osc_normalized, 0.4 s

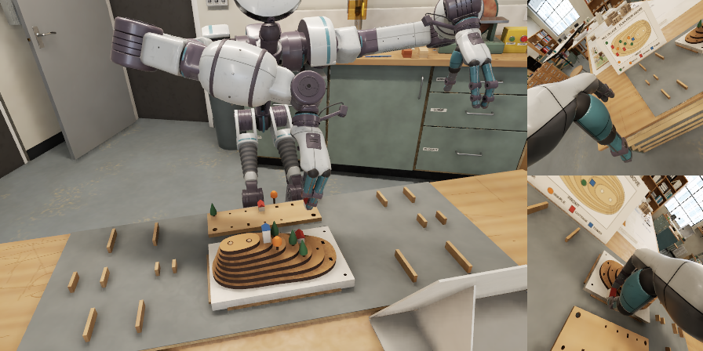R 805 -26 898, -2 -17 -98, 100 -6 -1, 9, tips 21 38 153, 23 77 155, 9 56 78. L 605 474 1041, 0 0 -100, -100 0 0, 119, tips 21 14 152, 30 -130 154, 6 -130 154. Base. Camera 1500 -213 1393, -85 10 -51, 15 99 -6

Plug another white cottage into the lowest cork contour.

[0.580, 0.076, 0.000, 0.002, 0.002, 0.014, 1.00, 0.000, 0.000, 0.000, 0.000, 0.000, 0.000, 0.000, 0.000, 0.000, 0.000, 0.000, 0.000, 0.000, 0.000, 0.000, -1.00, 0.000, 0.000, 0.000, 0.000, 0.000, 0.000, 0.000, 0.000, 0.000, 0.000, 0.000, 0.000]
